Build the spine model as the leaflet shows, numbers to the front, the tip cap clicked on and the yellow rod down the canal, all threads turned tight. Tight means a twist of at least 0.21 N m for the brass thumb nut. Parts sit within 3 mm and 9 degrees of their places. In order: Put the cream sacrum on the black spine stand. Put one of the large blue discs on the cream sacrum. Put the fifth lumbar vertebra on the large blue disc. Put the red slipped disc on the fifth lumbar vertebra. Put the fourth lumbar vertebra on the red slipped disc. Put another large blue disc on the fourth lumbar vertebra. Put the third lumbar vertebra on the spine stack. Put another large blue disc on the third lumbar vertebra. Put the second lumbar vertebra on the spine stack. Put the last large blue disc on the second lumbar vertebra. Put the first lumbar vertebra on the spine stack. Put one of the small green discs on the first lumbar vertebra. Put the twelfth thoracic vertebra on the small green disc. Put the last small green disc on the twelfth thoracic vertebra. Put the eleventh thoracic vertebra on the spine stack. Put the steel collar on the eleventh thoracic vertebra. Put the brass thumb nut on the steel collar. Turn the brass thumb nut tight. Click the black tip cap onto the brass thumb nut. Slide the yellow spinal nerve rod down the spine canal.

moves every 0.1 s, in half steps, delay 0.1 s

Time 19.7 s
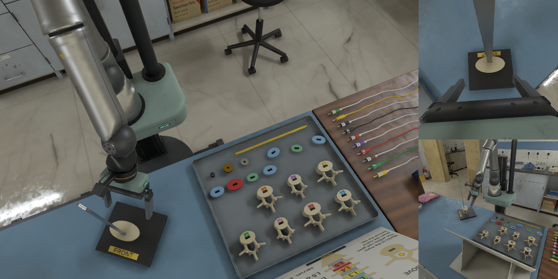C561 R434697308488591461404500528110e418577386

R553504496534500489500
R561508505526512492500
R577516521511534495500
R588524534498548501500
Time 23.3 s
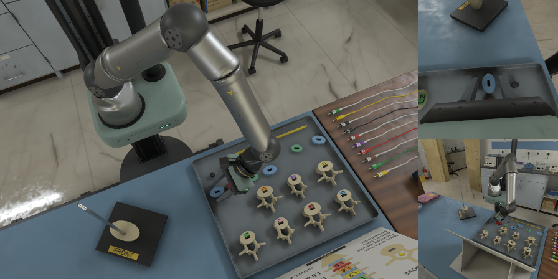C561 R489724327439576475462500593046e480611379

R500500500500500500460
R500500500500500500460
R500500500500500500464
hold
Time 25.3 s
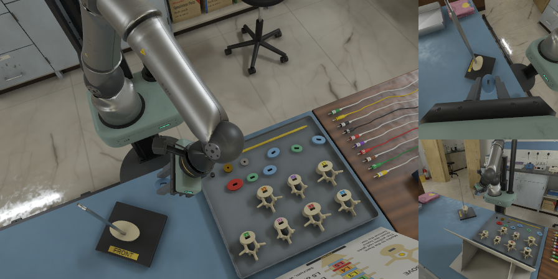C561 R457660311435576498497500600030e444585380

R443416473499518503500
R443416473498518501500
R445416472500518500500
R445422472501520502500
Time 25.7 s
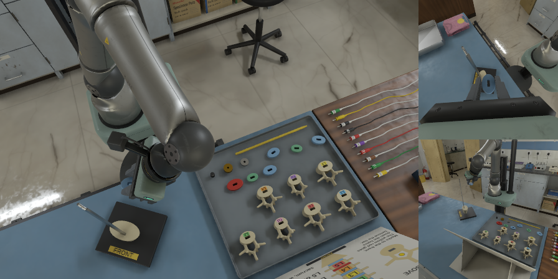C561 R444641305436576507511500599030e438583379

R445432472501522502500
R433458466500520500500
R422484459498514501500
R436514466499510503500
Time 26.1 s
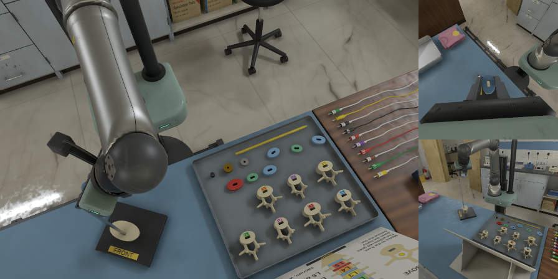C561 R431631299437576516525500597030e437584375

R465532480
R484526491500502500500
hold
hold
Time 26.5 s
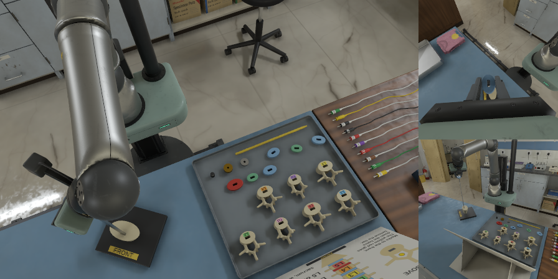C561 R424636295437576519529500596030e436585371

hold
hold
R503504501
R503506501
R502508499
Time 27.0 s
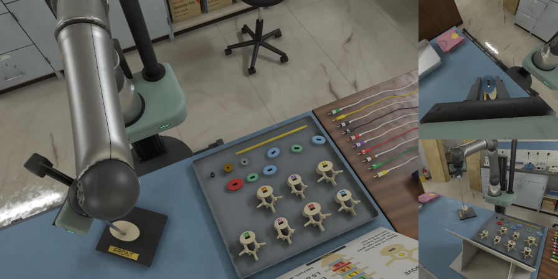C561 R424637295437576519528500596030e437585371

R500508500
hold
hold
hold
R500530500
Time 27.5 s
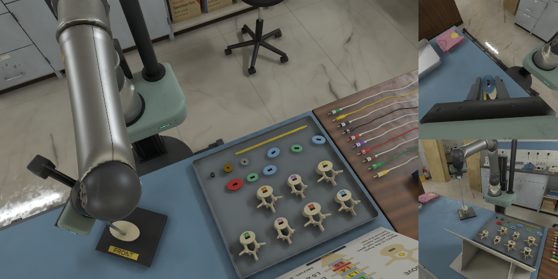C561 R424638295437576519528500596030e437585371

R500564500
R500586500
R500598500
R500602500
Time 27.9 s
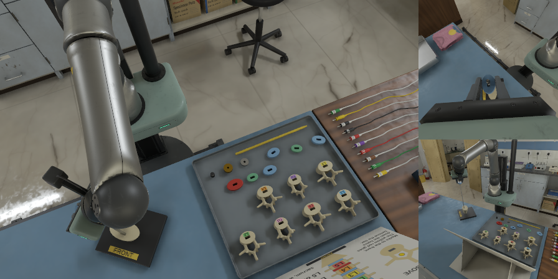C561 R424653295437575519528500596030e440587369

R500604500
R500602500
R500602500
R500602500
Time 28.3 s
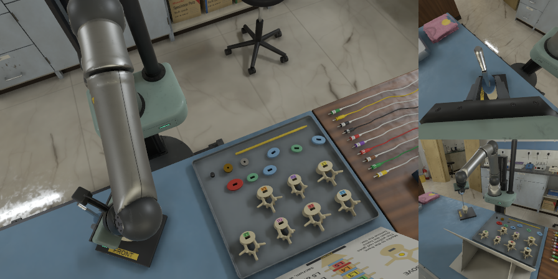C561 R424676295437575519529500596030e446592363

R500602500
R500598500
R500588500
R500566500
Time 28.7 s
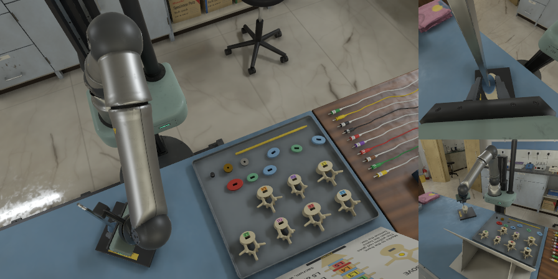C561 R424698295437575519529500596030e453600355

R500542500
R500520500
hold
hold
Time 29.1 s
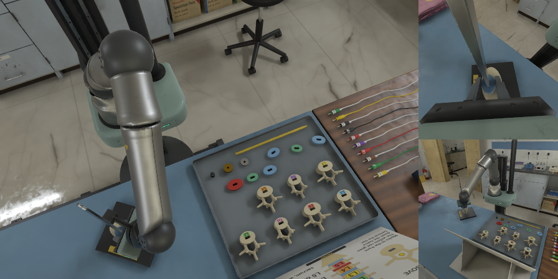C561 R424706295437576519528500596030e454603353

hold
R500500500500500500540
hold
hold
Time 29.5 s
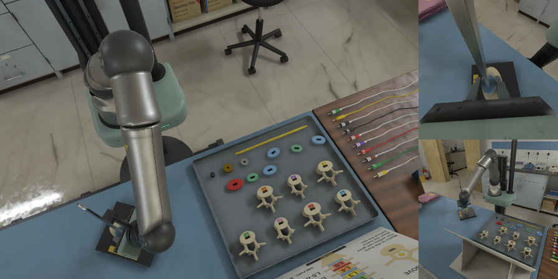C561 R424706295437576519528500596062e454603353

hold
hold
hold
R514490495
R537474490
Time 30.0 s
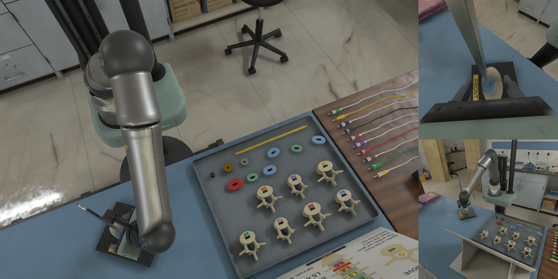C561 R425705295437576519529500596070e455603353

R548468492499490496500
R541470506498474489500
R518482524497452478500
R494498541499430467500
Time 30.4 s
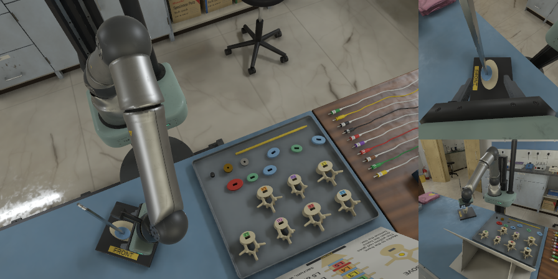C561 R433699296442581505508500600070e451595362

R480508557505418461500
R485512571510416462500
R507512568515416466500
R536508550520416469500
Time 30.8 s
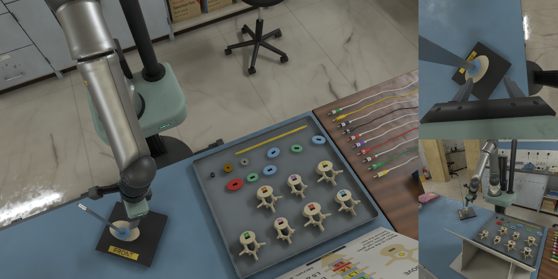C561 R432702310473595483446500584070e428580379

R549506530520414479500
R546504510513410491500
R554502502507406496500
R578504498505406497500
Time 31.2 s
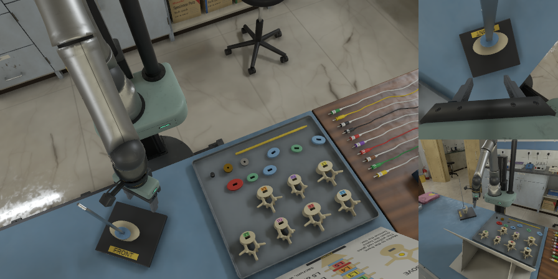C561 R443703314495598482405500530070e422579381

R594504497504406499500
R603504498506406501500
R603504498506406501500
R603506498506406501500
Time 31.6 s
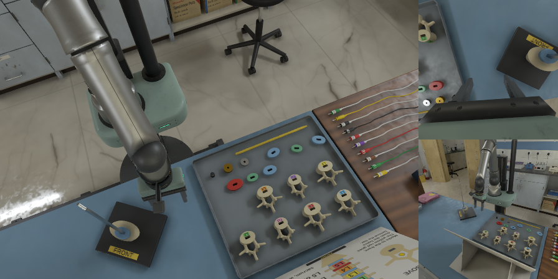C561 R465703313506599486409500459070e426581375

R602506501504406502500
R599504500504406502500
R599504500504406502500
R600504498502406503500
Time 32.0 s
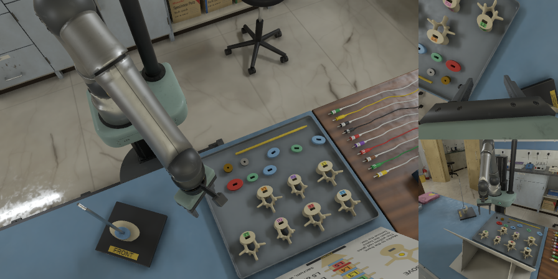C561 R487704313510599496460500408070e433587363

R601504499499406503500
R598504499499406503500
R597504500499406503500
R598504499498408504500
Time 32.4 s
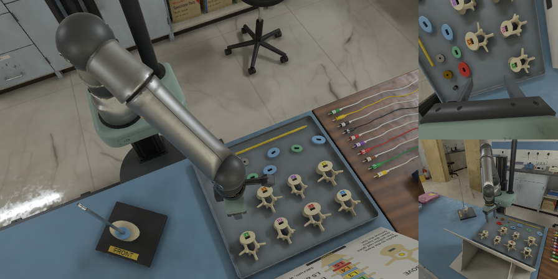C561 R510705313508600503532500405070e441597351

R597504497498408504500
R597506497497406502500
R597506497497406502500
R599504496496406501500
